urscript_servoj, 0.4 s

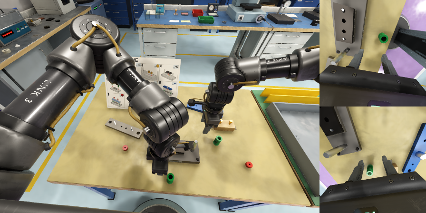R joints 102 23 -117 109 -66 3 84, 486 -175 102, 0 0 -100, 100 0 0, 53. L joints 101 -8 -109 130 -68 -4 135, 297 15 106, 0 0 -100, -100 0 0, 53. Torso joints 787. Base. Camera 129 5 630, 66 5 -75, 8 -100 0
servoj([1.7746, 0.3995, -2.0354, 1.9080, -1.1471, 0.0509, 1.4733]) # right
rq_move(132) # right
servoj([1.7652, -0.1430, -1.8988, 2.2687, -1.1804, -0.0734, 2.3629]) # left
rq_move(132) # left
set_torso([0.787])
set_base([0.000, 0.000, 0.0000])

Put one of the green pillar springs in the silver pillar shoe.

servoj([1.7930, 0.5940, -2.0995, 2.0538, -1.1322, -0.0212, 1.4041]) # right
servoj([1.7097, -0.2808, -1.9103, 2.1859, -1.1836, -0.1028, 2.4203]) # left
set_base([0.000, 0.000, 0.0002])
